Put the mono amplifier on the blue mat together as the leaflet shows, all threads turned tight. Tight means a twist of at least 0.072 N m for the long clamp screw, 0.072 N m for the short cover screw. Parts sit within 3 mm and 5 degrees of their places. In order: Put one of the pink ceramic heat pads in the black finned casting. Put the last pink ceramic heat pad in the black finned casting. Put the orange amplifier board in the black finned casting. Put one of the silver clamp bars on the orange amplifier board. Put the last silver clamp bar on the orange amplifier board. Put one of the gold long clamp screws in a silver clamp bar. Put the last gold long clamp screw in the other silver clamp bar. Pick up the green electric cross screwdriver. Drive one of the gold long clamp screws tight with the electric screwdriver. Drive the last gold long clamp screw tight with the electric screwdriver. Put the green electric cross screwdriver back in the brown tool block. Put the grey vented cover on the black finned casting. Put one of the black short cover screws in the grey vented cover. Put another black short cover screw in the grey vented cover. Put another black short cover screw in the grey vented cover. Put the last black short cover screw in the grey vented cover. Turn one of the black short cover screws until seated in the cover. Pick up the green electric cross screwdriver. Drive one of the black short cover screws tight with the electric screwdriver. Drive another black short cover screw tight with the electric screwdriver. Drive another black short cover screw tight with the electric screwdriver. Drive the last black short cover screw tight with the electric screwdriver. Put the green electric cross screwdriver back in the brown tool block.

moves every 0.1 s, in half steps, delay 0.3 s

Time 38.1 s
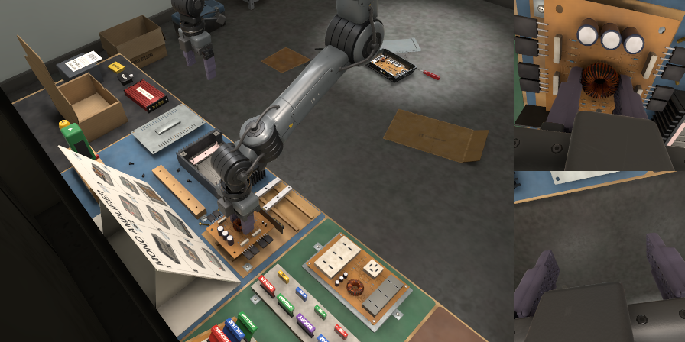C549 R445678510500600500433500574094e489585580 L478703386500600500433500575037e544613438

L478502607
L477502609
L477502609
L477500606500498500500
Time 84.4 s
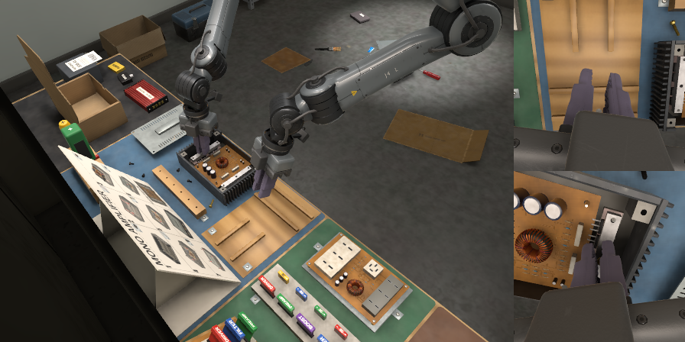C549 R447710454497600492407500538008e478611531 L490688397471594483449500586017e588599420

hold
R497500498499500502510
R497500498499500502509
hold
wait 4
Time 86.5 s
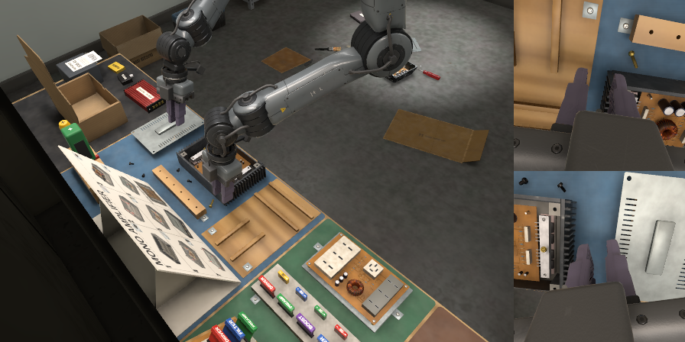C549 R427691469484596477416499554017e488604546 L463701405491599494433499574026e554612426

L492530502
L503516499500500500500
hold
hold
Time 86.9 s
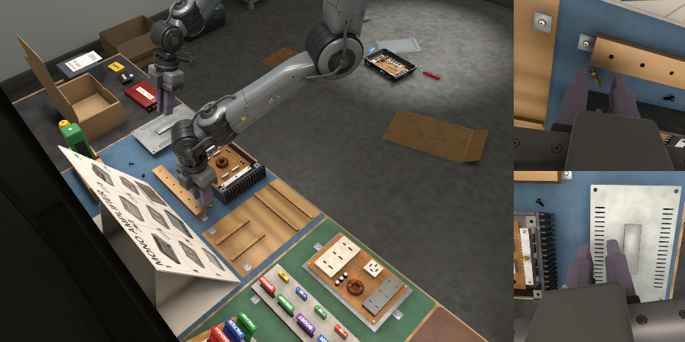C549 R420688474479594473420500560017e492602547 L452709408500600500427500568026e531613426

hold
L505504503
L507506508
L510506510500502500500
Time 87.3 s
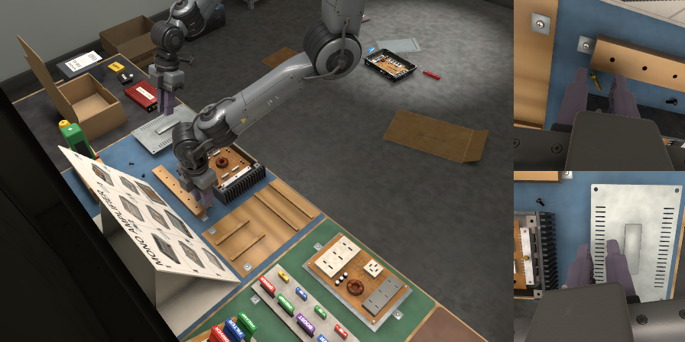C549 R420688474479594473420500560017e492602547 L452710409500600500427500568026e530613426

L508504509
L506506506
L501510503
L500516500
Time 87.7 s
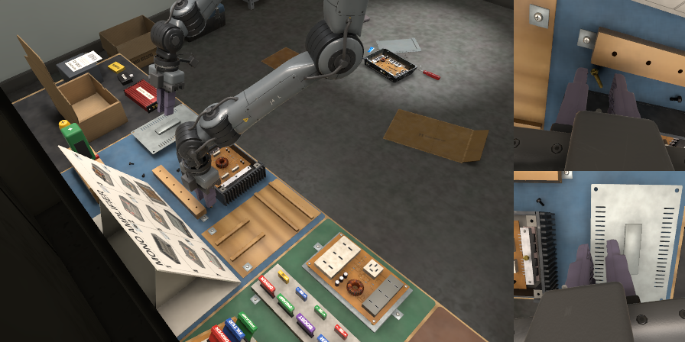C549 R420688474479594473420500560017e492602547 L453711410500600500428500569026e531613427

L500522500
L500526500
L500524500
L498514499
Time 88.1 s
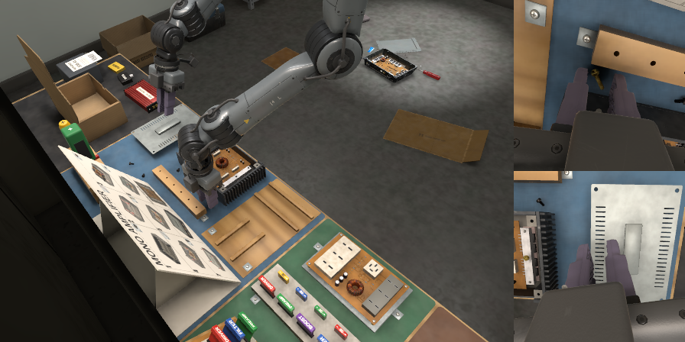C549 R420688474479594473420500560017e492602547 L454714411500600500428500569026e530613427

hold
hold
L502500501500500500495
hold
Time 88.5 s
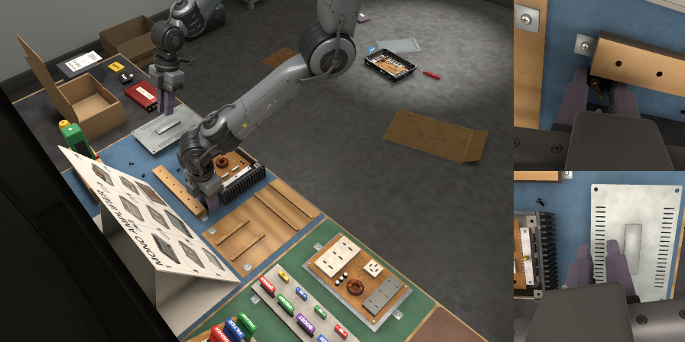C549 R420688474479594473420500560017e492602547 L454718411500600500428500569026e527612426

hold
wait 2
L500500500500500500495
hold
L500500500500500500495
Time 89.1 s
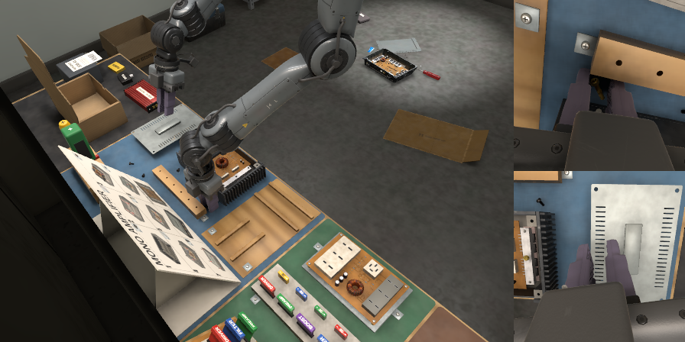C549 R420688474479594473420500560017e492602547 L454718411500600500428500569021e527612426

hold
L500500500500500500497
hold
hold
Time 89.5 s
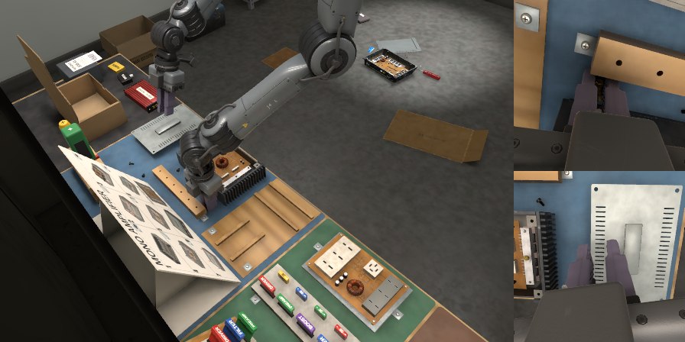C549 R420688474479594473420500560017e492602547 L454718411500600500428500569011e527612426

L500500500500500500497
hold
hold
L500484500
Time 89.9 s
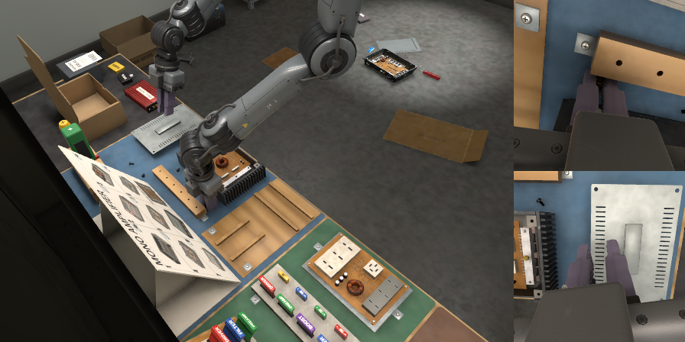C549 R420688474479594473420500560017e492602547 L454718411500600500428500569009e527612426

L500464500
L505438498
L513418498500504500500
L522436498501526498500
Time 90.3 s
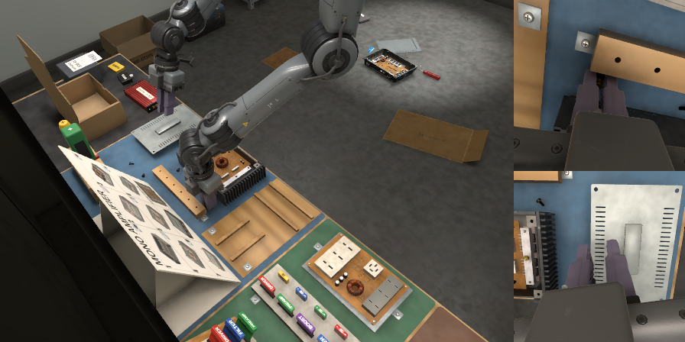C549 R420688474479594473420500560017e492602547 L454716411500600500428500569008e528612426

L526468499501550498500
L530486496500562500500
L536494497500566500500
L539498497500566500500
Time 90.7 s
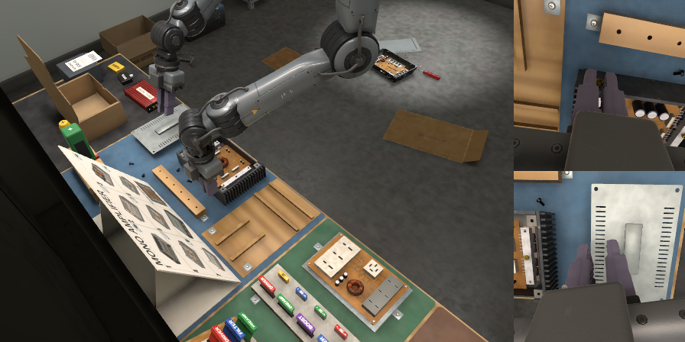C549 R420688474479594473420500560017e492602547 L457702411500600500438500578008e539613428

L539500497500564500500
L539500497500564500500
L539500499501564498500
L538502498501564498500
